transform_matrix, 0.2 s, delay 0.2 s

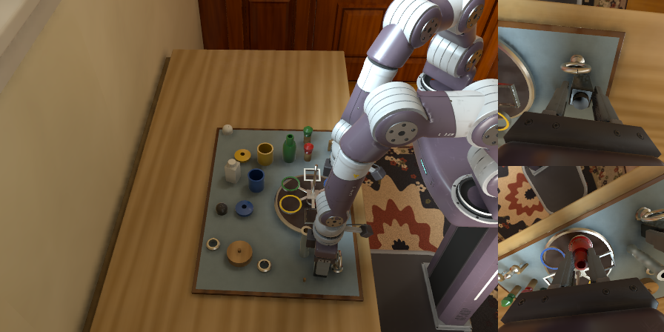R 334 46 911, 0 1 -100, 26 97 0, 28. L 380 220 863, 0 0 -100, 12 99 0, 45. Base. Camera 506 795 1873, 5 -66 -75, -100 -5 -3
right matrix: -0.965 0.262 -0.001 0.334 0.262 0.965 0.005 0.046 0.002 0.005 -1.000 0.911; gripper: 0.028
left matrix: -0.993 0.118 -0.001 0.380 0.118 0.993 0.003 0.220 0.001 0.003 -1.000 0.863; gripper: 0.045
base: 0.000 0.000 0.000

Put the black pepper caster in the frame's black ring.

right matrix: -0.965 0.262 -0.001 0.334 0.262 0.965 0.005 0.046 0.002 0.005 -1.000 0.915; gripper: 0.037
left matrix: -0.993 0.118 -0.001 0.381 0.118 0.993 0.003 0.220 0.001 0.003 -1.000 0.868; gripper: 0.021
